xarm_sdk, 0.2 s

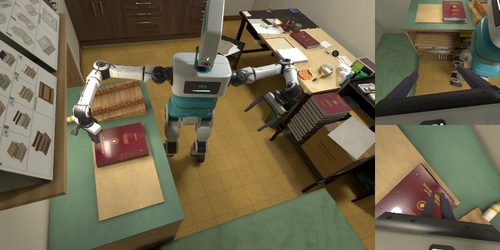R 342 -593 109, -1 0 -100, -57 -82 0, 17. L 307 293 258, 14 -58 -80, -93 -35 10, 128. Base. Camera 986 -248 1151, -58 14 -80, 8 99 12
right.set_servo_cartesian([342.3, -593.2, 109.3, 179.8, 0.3, -34.5])
right.set_gripper_position(114)
left.set_servo_cartesian([306.7, 292.7, 258.5, 173.2, -35.9, -65.3])
left.set_gripper_position(850)
base.move(0.0, 0.0, 0.0)

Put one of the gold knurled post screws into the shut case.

right.set_servo_cartesian([380.8, -575.5, 107.3, 179.7, -0.2, -25.5])
right.set_gripper_position(0)
left.set_servo_cartesian([306.7, 292.6, 258.4, 173.1, -36.0, -65.3])
